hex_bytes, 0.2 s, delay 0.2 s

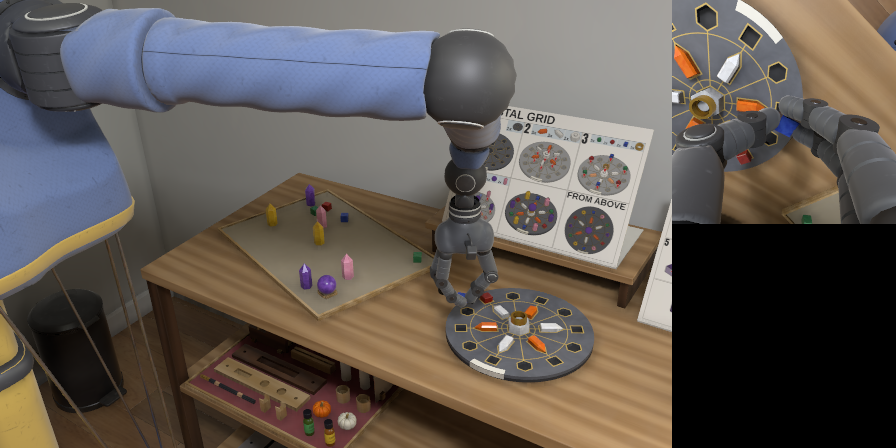R 195 860 1227, -1 100 -1, -100 0 4, 5, tips 0 -15 176, 15 4 176, -15 20 179. Base. Camera 981, -3 48 87, 100 7 0

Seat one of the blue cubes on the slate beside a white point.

95271792980A80F85AFFF800800800800800800800800800800800800
